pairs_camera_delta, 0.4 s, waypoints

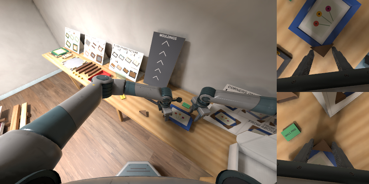R 417 182 729, 13 65 75, 15 74 -66, 60. L 201 180 732, 19 63 75, 15 74 -66, 60. Base. Head 0 48. Camera 712, 0 -67 -75

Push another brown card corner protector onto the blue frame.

R: position x=-7 y=+0 z=+1 rotation rx=+0.0 ry=-0.1 rz=+0.2 | L: position x=+7 y=+0 z=+0 rotation rx=+0.0 ry=-0.1 rz=+0.1 | base forward=+0 left=+0 turn_left=+0.0
